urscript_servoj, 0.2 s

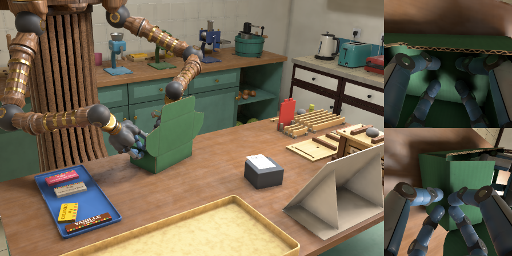R joints 56 42 -76 96 81 -83 -17, 657 -122 96, -2 69 -73, 69 53 49, 20, tips 0 -25 177, 14 -1 172, 0 15 172, -22 0 177. L joints 37 66 -101 97 70 -72 19, 644 38 26, 1 -21 -98, -71 68 -15, 44, tips 0 31 179, 31 0 179, 0 -32 179, -33 -1 179. Torso joints 369. Base. Camera 1765 -1061 807, -61 69 -39, 75 67 2
servoj([0.9857, 0.7411, -1.3279, 1.6769, 1.4114, -1.4542, -0.2937]) # right
rq_move(229) # right
set_thumb([0.000, -0.025, 0.177]) # right
set_index([0.014, -0.001, 0.172]) # right
set_middle([0.000, 0.015, 0.172]) # right
set_ring([-0.022, 0.000, 0.177]) # right
servoj([0.6393, 1.1586, -1.7611, 1.6999, 1.2205, -1.2556, 0.3341]) # left
rq_move(197) # left
set_thumb([0.000, 0.031, 0.179]) # left
set_index([0.031, 0.000, 0.179]) # left
set_middle([0.000, -0.032, 0.179]) # left
set_ring([-0.033, -0.001, 0.179]) # left
set_torso([0.369])
set_base([0.000, 0.000, 0.0000])

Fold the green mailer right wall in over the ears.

servoj([0.9304, 0.7993, -1.3636, 1.7201, 1.3065, -1.4807, -0.1672]) # right
rq_move(202) # right
set_thumb([0.000, -0.027, 0.179]) # right
set_index([0.032, 0.000, 0.181]) # right
set_middle([0.001, 0.034, 0.181]) # right
set_ring([-0.028, 0.000, 0.179]) # right
servoj([0.6462, 1.1393, -1.7699, 1.6841, 1.2204, -1.2340, 0.3145]) # left
rq_move(183) # left
set_thumb([0.000, 0.043, 0.183]) # left
set_index([0.031, 0.000, 0.178]) # left
set_middle([0.000, -0.032, 0.178]) # left
set_ring([-0.049, 0.002, 0.185]) # left
set_torso([0.368])
set_base([0.000, 0.000, -0.0002])
